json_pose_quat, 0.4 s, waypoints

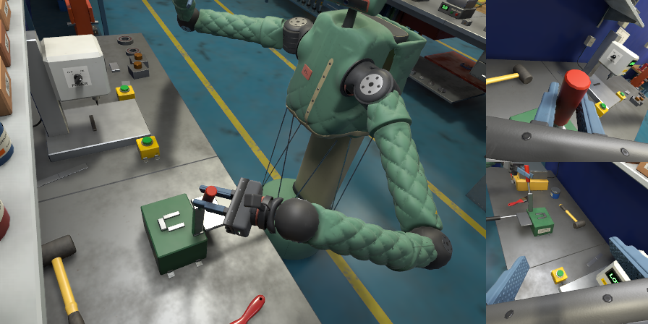R 668 -192 528, 53 70 -47, 83 -34 44, 110. L 830 433 315, 64 -75 -17, -70 -66 26, 24. Camera 1015 829 851, -41 -59 -69, -87 48 11
{"right": {"position": [0.668, -0.192, 0.528], "rotation": [0.103, -0.646, -0.565, -0.503], "gripper": 0.110}, "left": {"position": [0.830, 0.433, 0.315], "rotation": [0.345, 0.732, -0.222, 0.544], "gripper": 0.024}}

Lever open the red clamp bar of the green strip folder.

{"right": {"position": [0.669, -0.192, 0.528], "rotation": [0.102, -0.646, -0.566, -0.503]}, "left": {"position": [0.832, 0.449, 0.309], "rotation": [0.363, 0.728, -0.202, 0.545], "gripper": 0.000}}
